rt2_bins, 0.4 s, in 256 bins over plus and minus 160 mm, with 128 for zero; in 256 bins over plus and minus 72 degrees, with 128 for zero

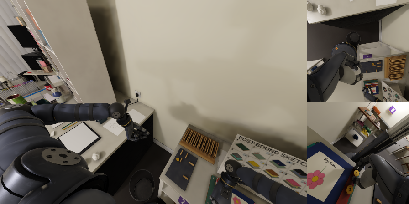R 355 -217 62, 0 1 -100, -100 5 0, 24, tips 15 28 124, 24 66 126, 7 66 125, -10 40 66, -21 39 60. L 388 235 305, 33 -81 -49, 19 -45 87, 17, tips 15 -31 125, 24 -62 126, 6 -63 125, -10 -40 66, -21 -39 60. Base. Camera 125 41 809, 67 37 -64, 48 -88 0

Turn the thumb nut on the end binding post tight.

0 128 128 129 128 128 160 218 128 131 128 128 124 128 128 124 128 128 128 128 128 128 128 128 128 128 128 128 128 211 128 128 128 128 128 128 128 128 128 128 128 128 128 128 128 128 128 128
